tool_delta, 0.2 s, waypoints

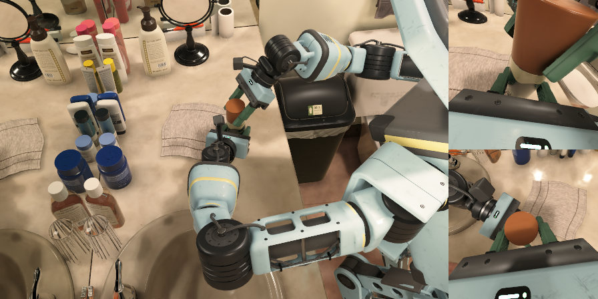R 2 820 750, -59 77 -24, -38 0 92, 52. L 12 898 766, 28 39 88, 95 -2 -30, 51. Camera 1744, -2 79 61, 100 3 0

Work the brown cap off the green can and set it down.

R504499495501500500490 L500499500500500500490
